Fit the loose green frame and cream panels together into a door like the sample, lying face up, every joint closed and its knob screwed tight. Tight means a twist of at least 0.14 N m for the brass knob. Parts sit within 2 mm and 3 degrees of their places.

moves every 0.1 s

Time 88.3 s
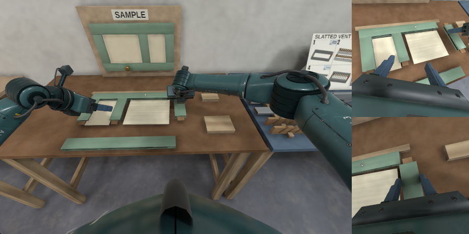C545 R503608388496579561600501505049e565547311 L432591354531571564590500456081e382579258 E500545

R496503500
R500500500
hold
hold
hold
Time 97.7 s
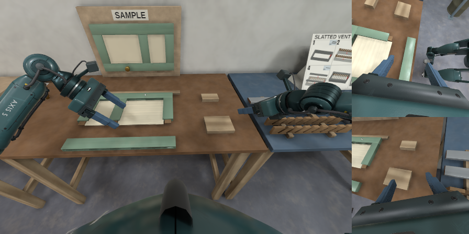C545 R570591354469569565590501543079e632538259 L458584333566575500501500400084e389577274 E500545

L496514500
L491528500
L488534500
L488534500
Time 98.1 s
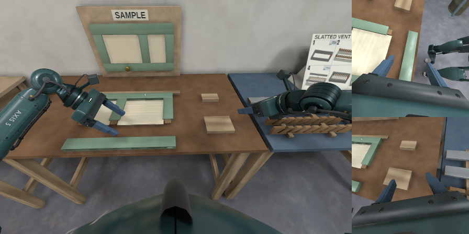C545 R570591354469569565590501543079e632538259 L454595333567575500501500400084e387580269 E500545

L489534500500500501500
L489533500
L489533500
L489531500500499501500
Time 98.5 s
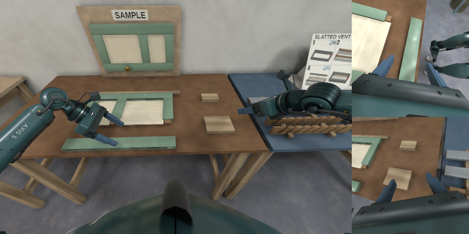C545 R570592354469569565590501543079e632538259 L450610332566575500501499400084e387583264 E500545

L494519500
L498507499
hold
hold
hold
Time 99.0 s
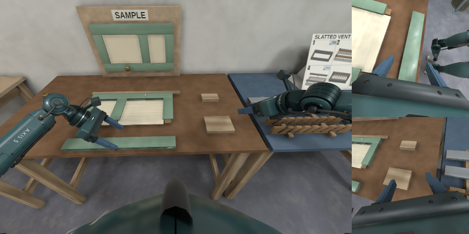C545 R570592354469569565590501543079e632538259 L448613332566575501502500400084e386583263 E500545

L501507499500500499488
L501514498500500498480
L501516498
L501512499
